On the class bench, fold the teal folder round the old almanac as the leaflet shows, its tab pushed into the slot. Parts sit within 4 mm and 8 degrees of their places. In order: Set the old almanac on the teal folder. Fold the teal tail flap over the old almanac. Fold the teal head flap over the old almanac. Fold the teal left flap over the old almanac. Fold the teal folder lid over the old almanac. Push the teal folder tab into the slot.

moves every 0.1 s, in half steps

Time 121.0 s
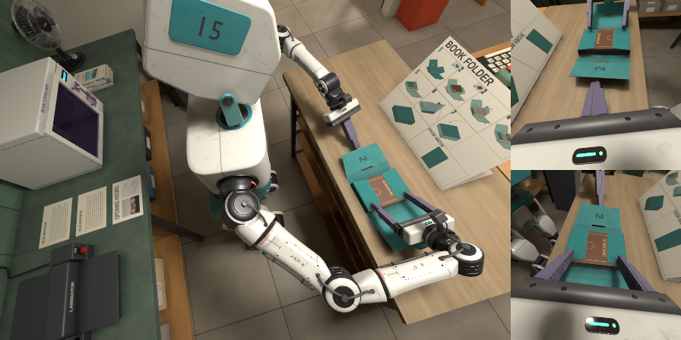C564 R588697305478563575596500528106e530659239 L572700358541564435415500447000e505653465

L511464448500498500500
L514452457500504500500
L513446460500510500500
L515448456500512500500
L518454450500514500500e539472462
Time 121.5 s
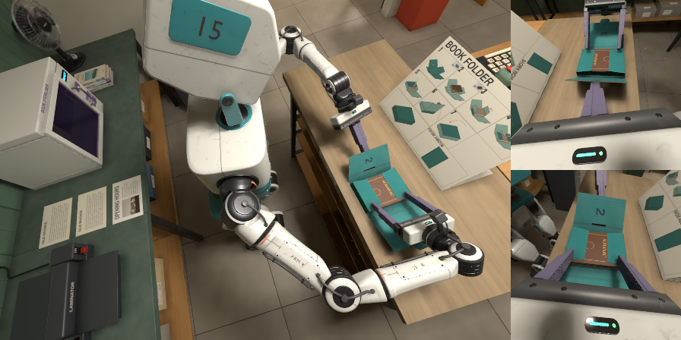C564 R588697305478563575596500528106e530659239 L576688345538564433413500451000e515650456

L520462446500516500500
L521474441500516500500
L522486437500518500500
L523500434500516500500
L524514435499512498500
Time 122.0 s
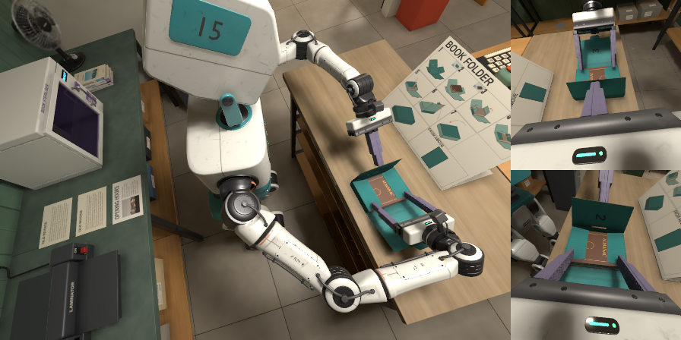C564 R588697305478563575596500528106e530659239 L581682329526565429406500465000e526647442

L522530442
L518542450500502500500
L513556463
R502514496496500498497 L509562477
R506502482 L507554489
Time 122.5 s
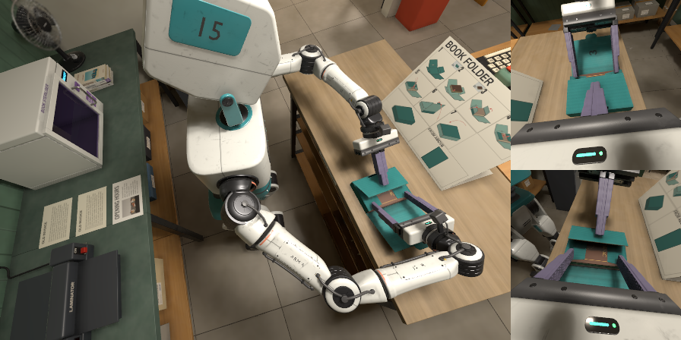C564 R588697305478563574596500528106e530659239 L585694317524565428405500469000e530653430

R511484467497502500495 L505540496
R517460455499510498500 L502524499
R518442443499518498497
R513448429499524498500
R503464416497526500497
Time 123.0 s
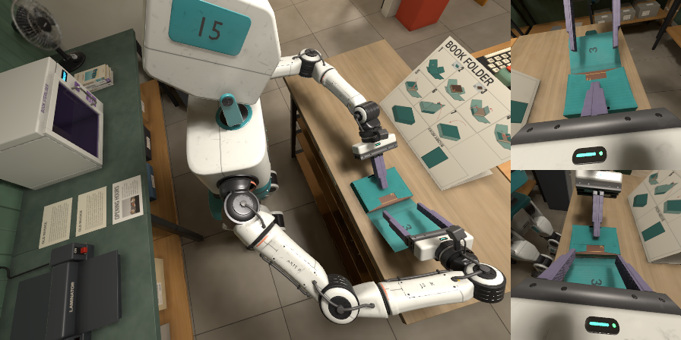C564 R591687291487565575599500517098e526654233 L586697316525563426405501468000e530656429

R496474409498528501500
R493480409500528500500
R493484409500526500500
R495492407498526501500
R500520416498526501500
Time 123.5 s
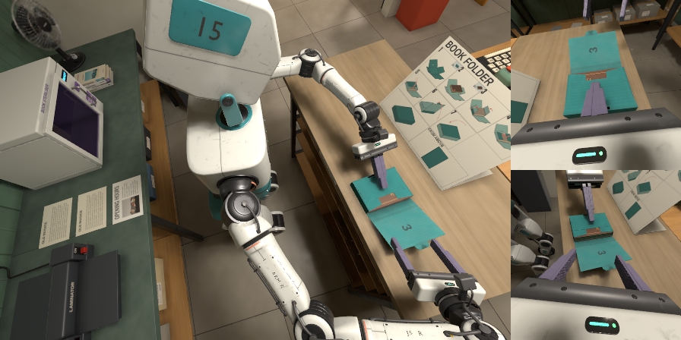C564 R589682266507566575600500491095e511650220 L586697316525563426405501468000e530656430

R504548431498526501500
R508568454498526501500
R511572475497526500500e460498481
R507562489497518500500
R503546497500510500500
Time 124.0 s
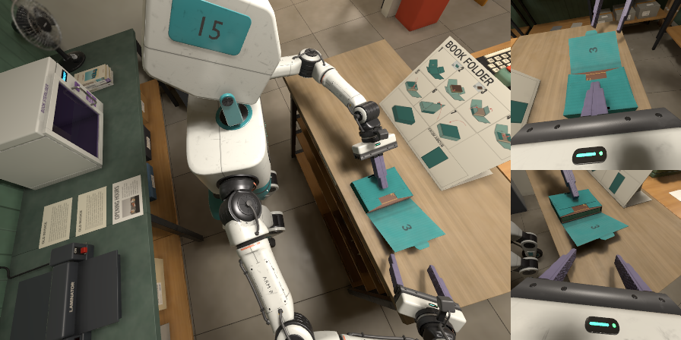C564 R591697255524567570595500468095e500650214 L586697316525563426405501468000e530656430

R501528502
hold
hold
hold
R512494521500502500500
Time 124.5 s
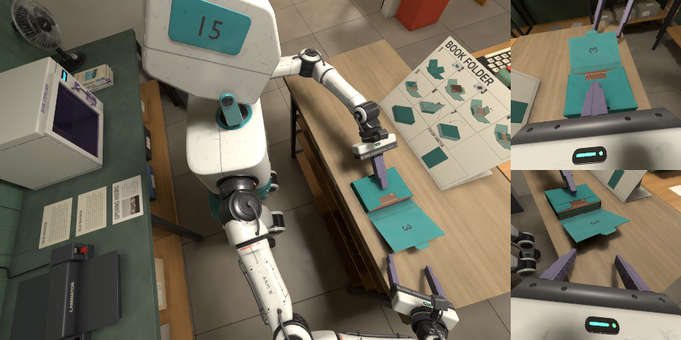C564 R591700255525567570594500466095e500651214 L586697316525563426405501468000e530656429

R522484542500504500500
R520464546500508503500
R514446535500510503500
R506440532501512504500
R503442534502514506500
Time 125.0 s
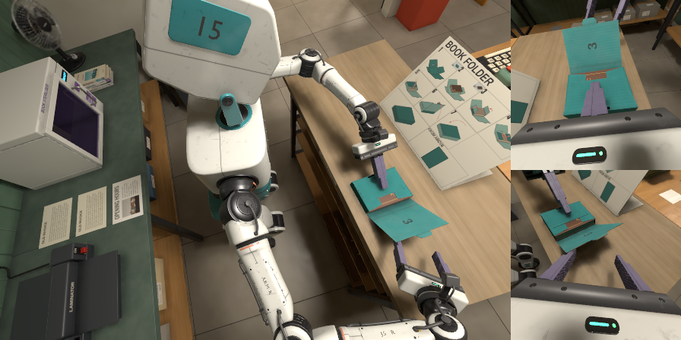C564 R595688266529567568591503458095e500648214 L586697316525563426405501468000e530656430

R500448540502516506500
R498454547504518507500
R496464554505520509500
R494474558506522510500
R489488562508524512500
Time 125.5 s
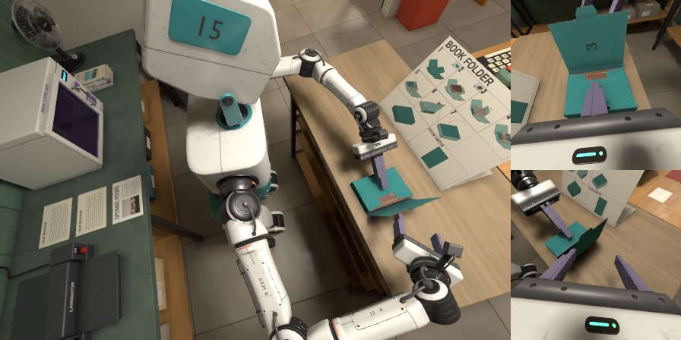C564 R593678280537568564581511442095e499645213 L586697316525563426405501468000e530656429

R486496564509524514500
R486506564510524512500
R486514564512524511500
R483528564513522512500
R485536560513520512500
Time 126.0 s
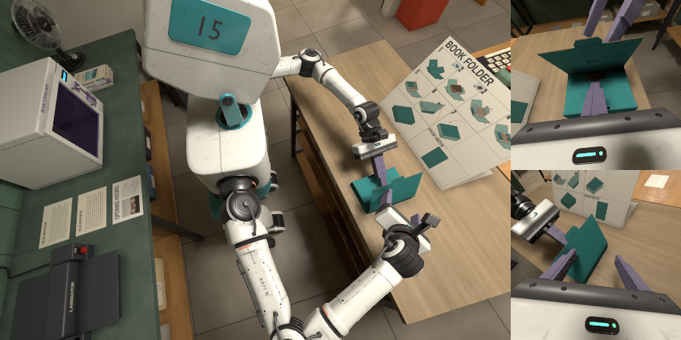C564 R588681298543566562564526428095e498646213 L586697316525563426405501468000e530656429

R489544552511516509500
R492546541506510508500 L497518505
R496542527509506508500 L493512516503502503500
R500534516514504507500 L488506529503504503500
R499526508505502503500 L484504540
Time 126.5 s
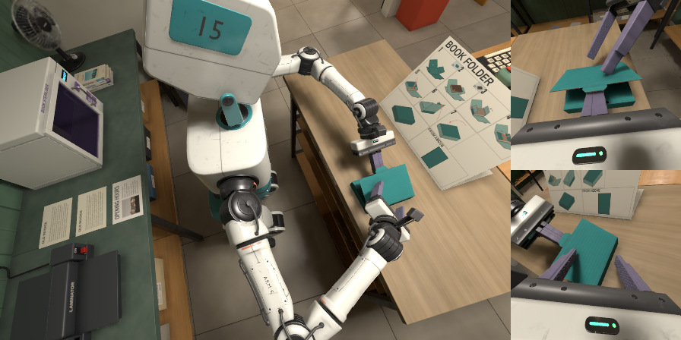C564 R587692306543563564556537426095e500649214 L584697320523563426405500470000e529656432

R496518508495498497500 L482504547
R495512510489498493500 L483504554
R496510508489500493500e508496504 L483502554
R499508508492500496500e511494504 L486498549
R498506507492500496500e508500504 L488490542
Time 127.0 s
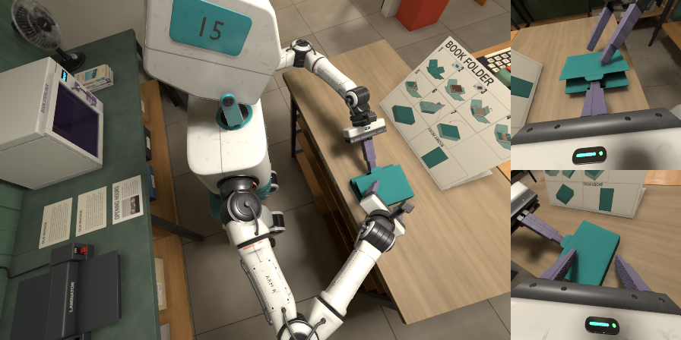C564 R586695309546566559558528424095e502649215 L580696333523564427405500470000e523656444

R497506505495500497500 L492484522
R498508504496500498500 L498484504
L502488496
R500502500499498498500 L502492493
hold
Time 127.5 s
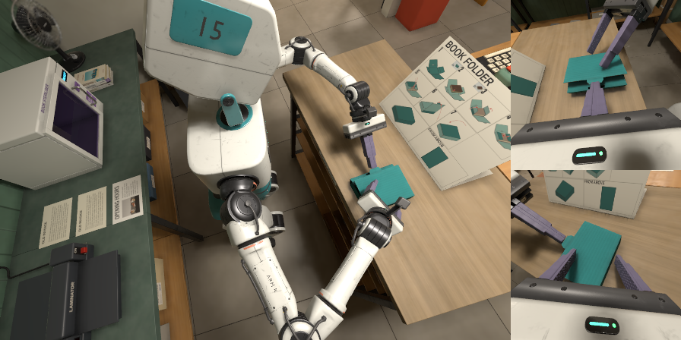C564 R585695309547567558559525423095e503650215 L579693334523564427405500470000e522654446

hold
L502500499
hold
R501502502498498501500 L500502500
R505502506497482500500 L498504501
R510502512497466497500 L497510500500498500500
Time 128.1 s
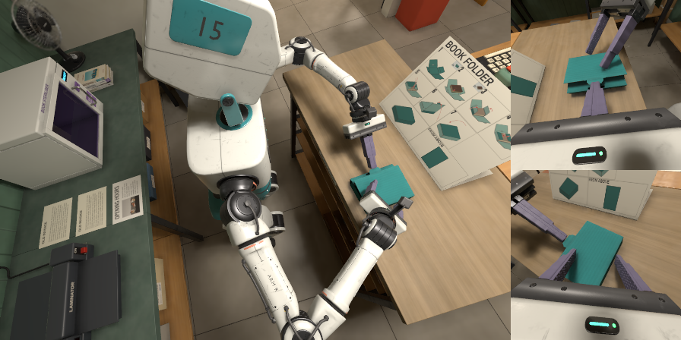C564 R586696310541568561566524429095e504651216 L579693334523564427405500470000e522654446

R508502509499474498500 L499514496
R503500503 L502514493
L502514490
L504514489
L504514486500500500500
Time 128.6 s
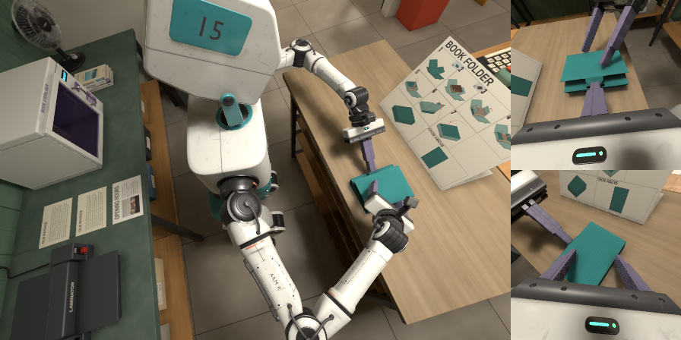C564 R587696311537568564571524434095e506652217 L580697332523564427405500469000e523656445

L504512489
R500504503497498497500 L500510494
L500508497
R500502503497500497500 L502506499
R498502501496500498500 L500506500
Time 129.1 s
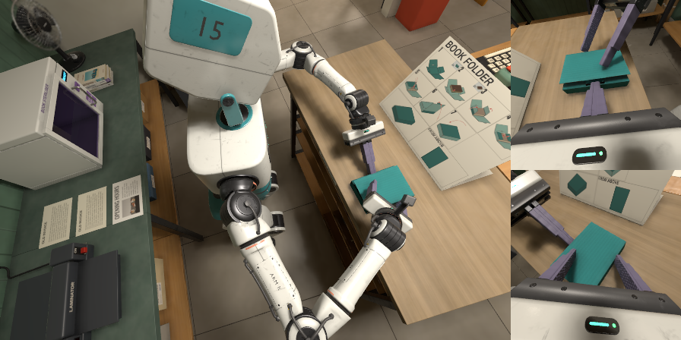C564 R587696311538568562572520434095e506652217 L580699331524564427405500469000e523657443

R498504501495498497500 L498506501
R500504503496498495500 L500506503
R500502503496498495500 L500506503
R500502503 L500506503
R501502502499500498500
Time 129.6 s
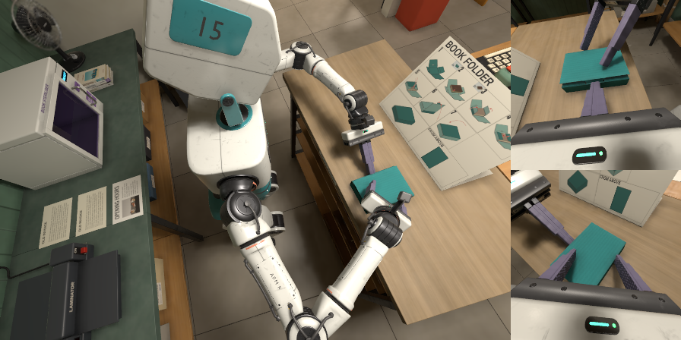C564 R587697311540569560573515434095e507652218 L580700332524564427405500469000e523658444

hold
R500502500
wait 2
R501504502496498498500 L500510503
R501504502493498495500 L500514503
R500504503495498494500
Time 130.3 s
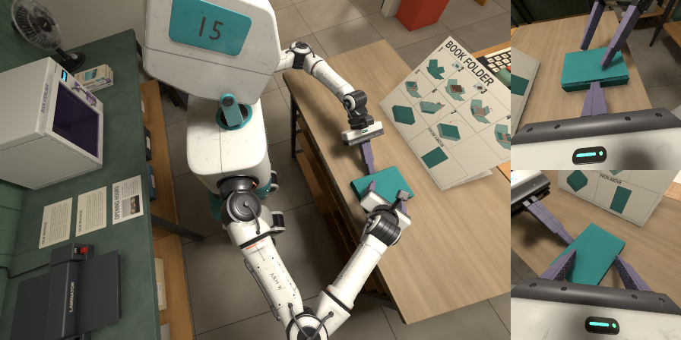C564 R587697311541570558574512434095e507652218 L580701332524563426405500469000e522658444

R500506503495498494500
R498506501493498495500 L500512500
R500508500493498495500
R500510500 L500512500
hold
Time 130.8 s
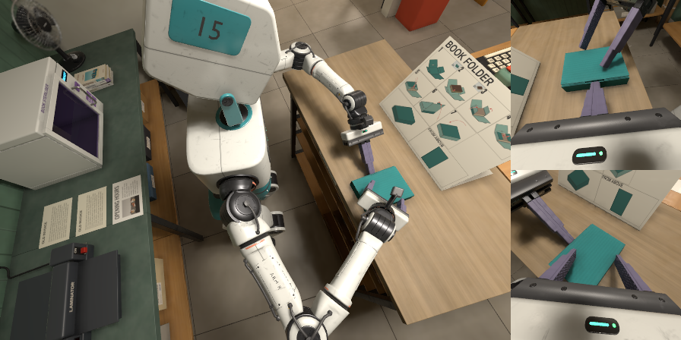C564 R587697312544570556575505434094e507652218 L580701332524563426405500469000e522658444

hold
R500490494 L493502519e494488515
R503466485497500500505 L484488537504500502510
R507440471 L479458544
R506430458499500498514 L474440543500500500530
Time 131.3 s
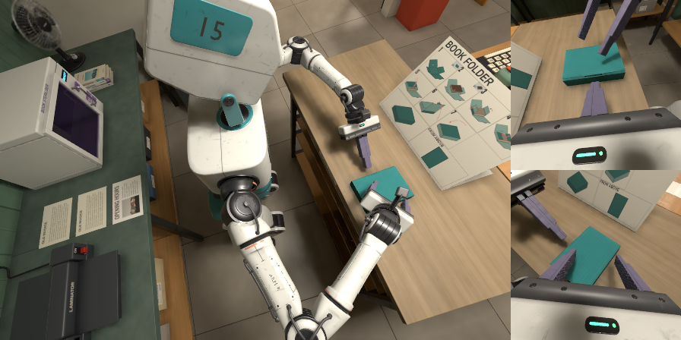C564 R587690308544570556575505434096e505649217 L577697338524564427405500469006e519655450

R507430447 L471428540
R509430443500500500510 L470424536500500500523
R509436445 L470430533
R507446452500500500509 L475440529501502502520
R506458464 L482452523
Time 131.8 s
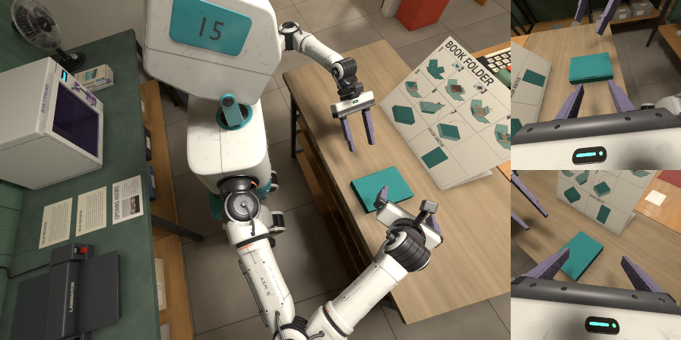C564 R589672294544570556575505434128e500643214 L569678348524564427405500469070e513646460

R504472473 L488466513500500500500
R501486486 L494482508
hold
R502500499
hold
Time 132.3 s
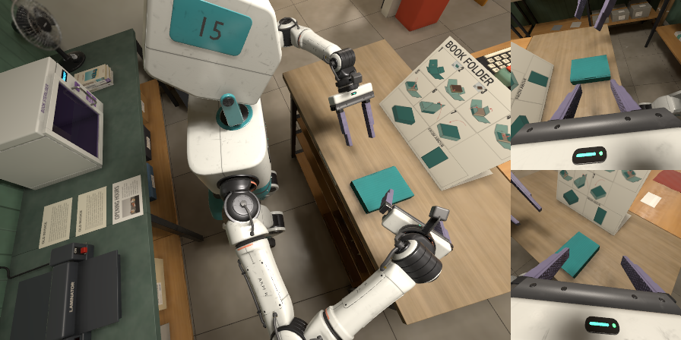C564 R590668290544570556575505434128e500642213 L567673350524564427405500469070e511644462

hold
hold
R500500503
L499502498
hold
hold
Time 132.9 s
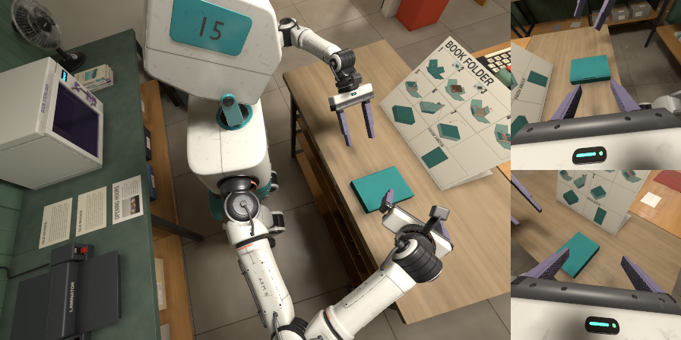C564 R590668290544570556575505434128e500643213 L567674350524564427405500469070e511644461

hold
hold
hold
hold
hold
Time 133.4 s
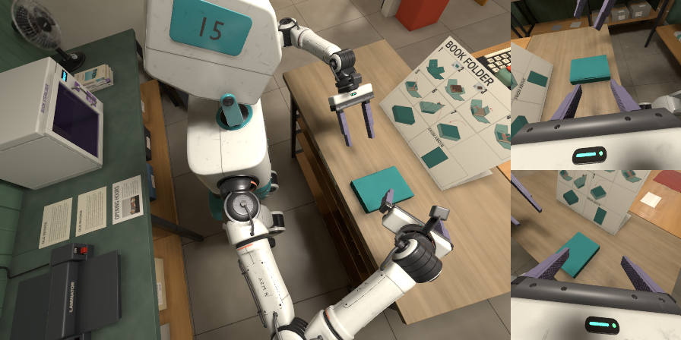C564 R590668290544570556575505434128e500642213 L567674350524564427405500469070e511644461

hold
hold
hold
hold
hold
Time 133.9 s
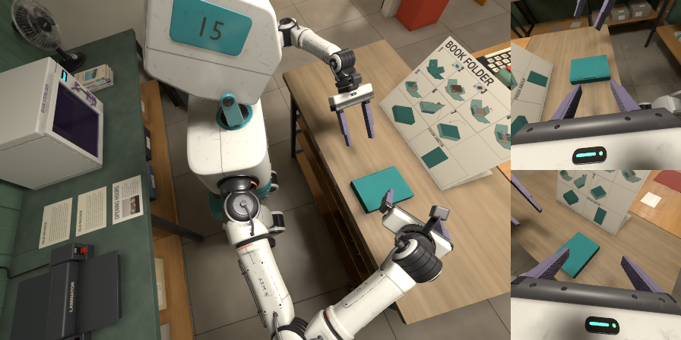C564 R590668290544570556575505434128e500642213 L567674350524564427405500469070e511644461

done
